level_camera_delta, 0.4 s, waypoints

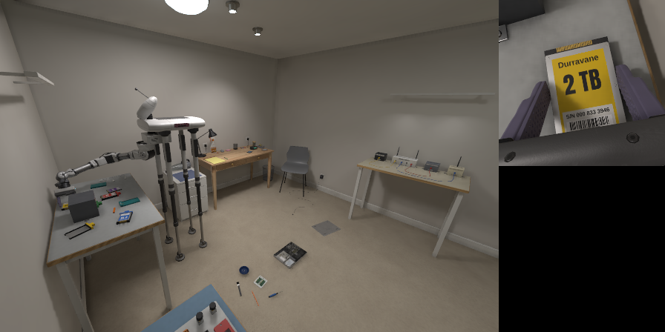R -1346 757 1237, 40 77 -49, -78 0 -63, 69. Base. Camera 784, 1 33 94, 100 -2 0

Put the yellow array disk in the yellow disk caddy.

R510414509500500500490 B500500500
